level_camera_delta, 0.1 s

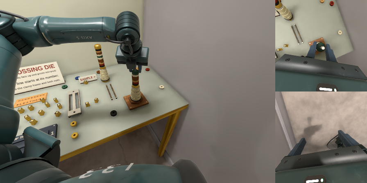R 324 955 -276, -3 98 -19, -83 -13 -54, 110. L -10 254 427, 7 87 50, 99 0 -15, 30. Base. Head 21 42. Camera 1275, 0 67 74, 100 0 0

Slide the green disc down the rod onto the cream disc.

R500500500 L500503500500500500490 B500500500 E500499
